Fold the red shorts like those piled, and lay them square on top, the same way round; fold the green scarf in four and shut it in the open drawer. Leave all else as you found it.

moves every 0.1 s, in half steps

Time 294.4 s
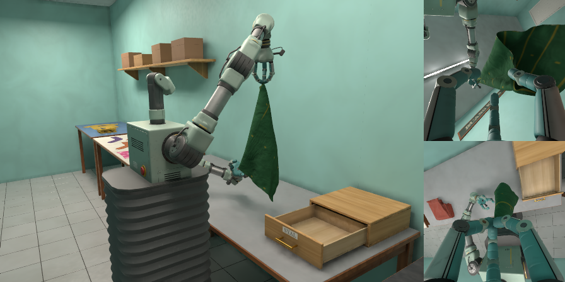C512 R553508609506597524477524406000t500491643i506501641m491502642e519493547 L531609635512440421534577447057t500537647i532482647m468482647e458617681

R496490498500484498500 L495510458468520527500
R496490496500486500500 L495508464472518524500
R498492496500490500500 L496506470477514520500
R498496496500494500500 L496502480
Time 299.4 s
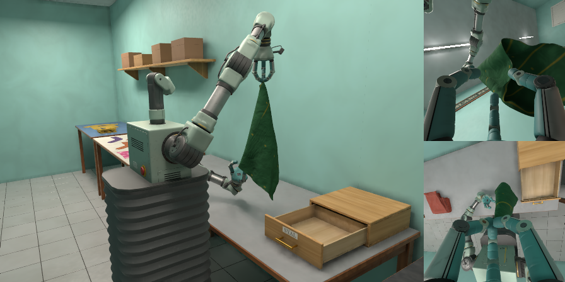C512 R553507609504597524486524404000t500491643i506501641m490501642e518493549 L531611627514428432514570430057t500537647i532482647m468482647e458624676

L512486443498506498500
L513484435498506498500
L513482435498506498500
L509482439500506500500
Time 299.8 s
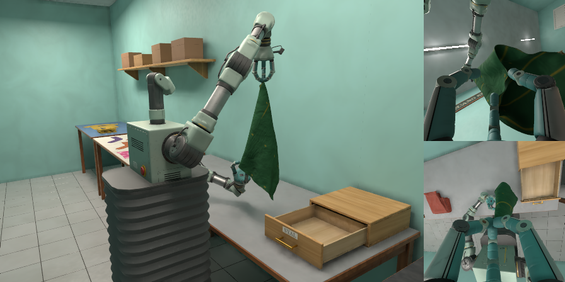C512 R553507609504597524486524404000t500491643i506501641m490501642e518493549 L533609618511427432512569428057t500537647i532482647m468482647e462624672

R496500498 L508480445500506500500
L506478451500506500500e527492482
L505478458498506500500
L505478461
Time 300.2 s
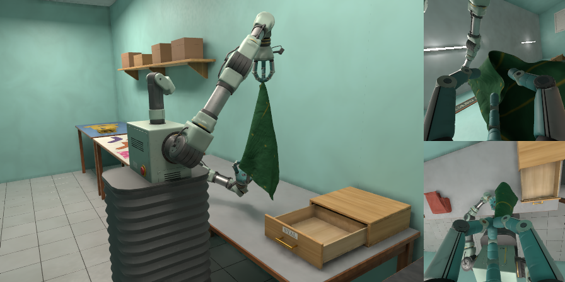C512 R553507609504597524486524404000t500491643i506501641m490501642e518493549 L534606610509427432510568428057t500537647i532482647m468482647e465624669

L503476466
L502474472
L500474476
L499476482
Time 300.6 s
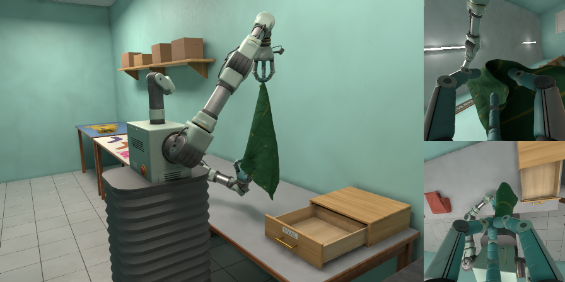C512 R553507609504597524486524404000t500491643i506501641m490501642e518493549 L535603606509427433509568427057t500537647i532482647m468482647e466623668

L499478488
L497484492
L498490496
hold
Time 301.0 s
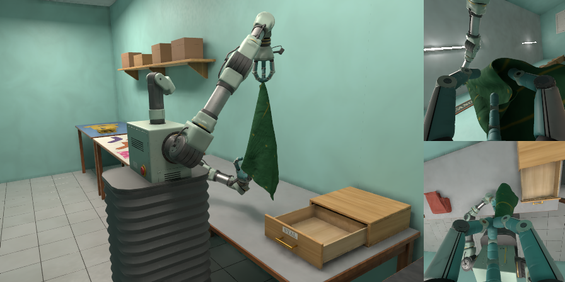C512 R553507609504597524486524404000t500491643i506501641m490501642e518493549 L535601605509427432509568427057t500537647i532482647m468482647e467623668

hold
hold
hold
hold
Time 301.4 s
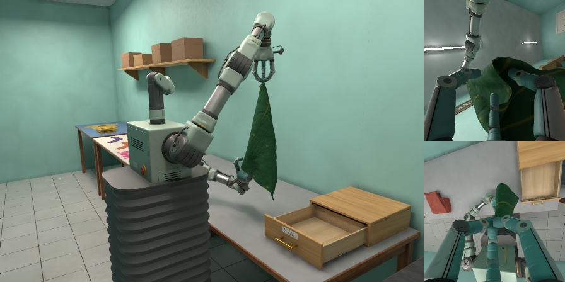C512 R553507609504597524486524404000t500491643i506501641m490501642e518493549 L535601605509427432509568427057t500537647i532482647m468482647e467623668

hold
hold
hold
hold
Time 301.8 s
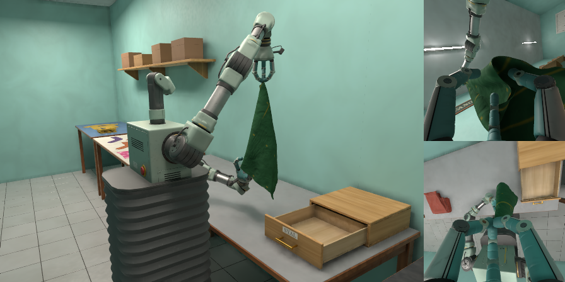C512 R553507609504597524486524404000t500491643i506501641m490501642e518493549 L535601605509427432509568427057t500537647i532482647m468482647e467623668

hold
hold
Lt500497500i497501500m503502500
Lt500492498i491505498m509505498
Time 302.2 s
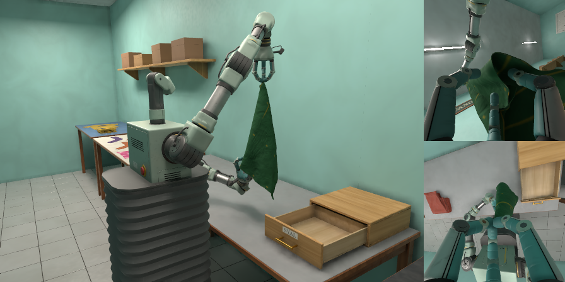C512 R553507609504597524486524404000t500491643i506501641m490501642e518493549 L535601605509427432509568427056t500536647i531482647m469482647e467623668

Lt500484495i481511493m518510493
Lt500499500i500501500m500500501
Lt500502502i503498502m497498502
hold
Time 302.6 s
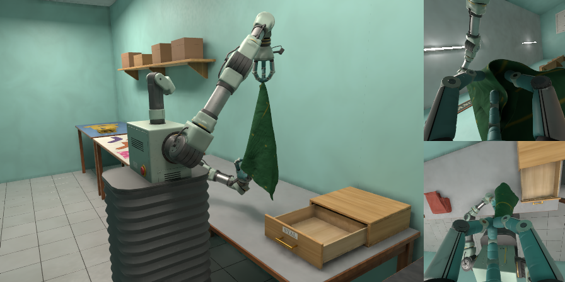C512 R553507609504597524486524404000t500491643i506501641m490501642e518493549 L535601605509427432509568427043t500530646i525486646m475485646e467623668

L496496498t500499501i500500501m500500501
Lt500493498i491505497m509505497
Lt500485495i481511492m519511492
Lt500482493i478513489m523513489
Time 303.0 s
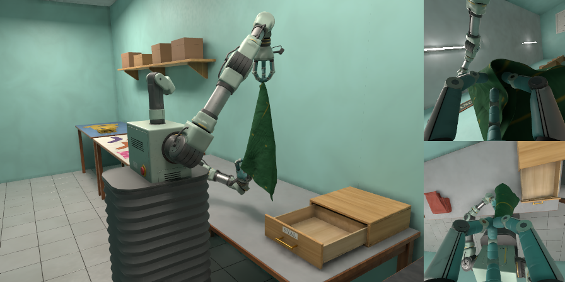C512 R553507609504597524486524404000t500491643i506501641m490501642e518493549 L535601605509427432509568427020t500521644i514492642m485492642e467623669

L498496498t500501502i503498503m497498503
Li511494506m489494506
Lt500507505i511494507m489494507
Lt500501501i504498502
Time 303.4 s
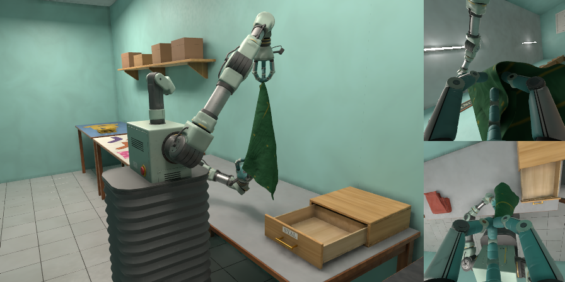C512 R553507609504597524486524404000t500491643i506501641m490501642e518493549 L535600605509427432509568427029t500523647i519489646m481489646e467623669

L496496498t500497500i498501501m502501501
Lt500494498i494504498m506504498
Lt500497500i498501500m502501500
Lt500494498i493504497m508504497
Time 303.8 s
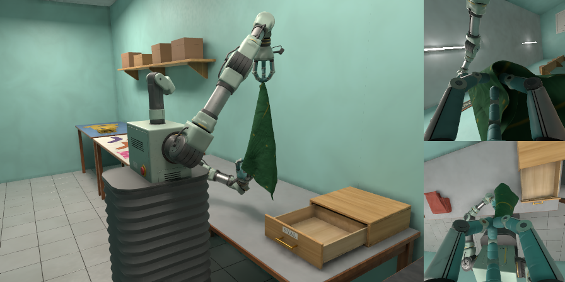C512 R553507609504597524486524404000t500491643i506501641m490501642e518493549 L535600605509427432509568427020t500519646i516491646m484491646e467623669

Lt500500501i499500501m501500501
L498496498t500497499i495502498m505503498
Lt500490495i488507493m512507493
Lt500499499i499501499m502501499
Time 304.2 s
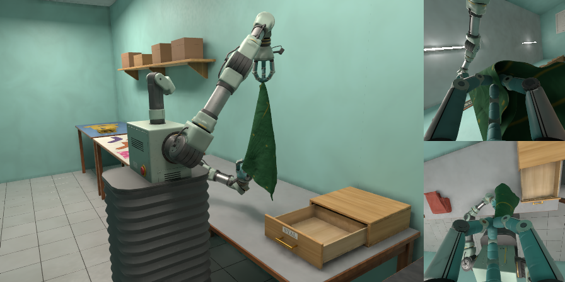C512 R553507609504597524486524404000t500491643i506501641m490501642e518493549 L535600604509427432509568427004t500512643i508495642m493496642e467623669

Lt500493497i492505496m509505496
L496496498t500485492i482510487m518511487
Lt500475483i471517474m529517473
Lt500476483i472517474m528517473
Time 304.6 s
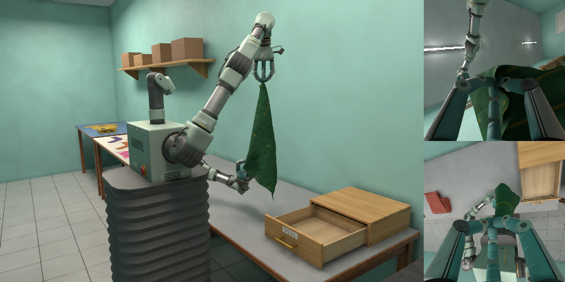C512 R553507609504597524486524404000t500491643i506501641m490501642e518493549 L535600604509427432509568427000t500510643i506496642m495496642e467623669

Lt500476484
Lm527517474
L496496498
hold
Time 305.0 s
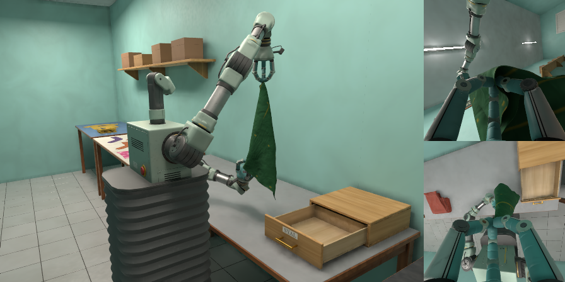C512 R553507609504597524486524404000t500491643i506501641m490501642e518493549 L535600604509427432509568427000t500510643i506496642m495496642e466623669

hold
hold
hold
hold
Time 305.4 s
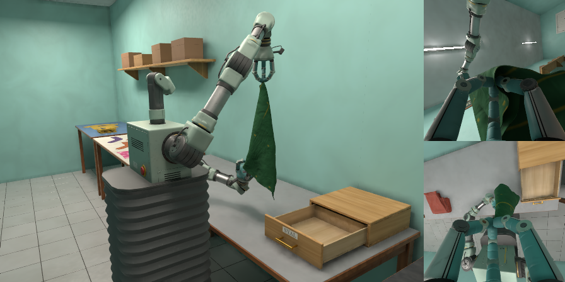C512 R553507609504597524486524404000t500491643i506501641m490501642e518493549 L534600604509427432509568427000t500510643i506496642m495496642e466623669

hold
hold
hold
hold
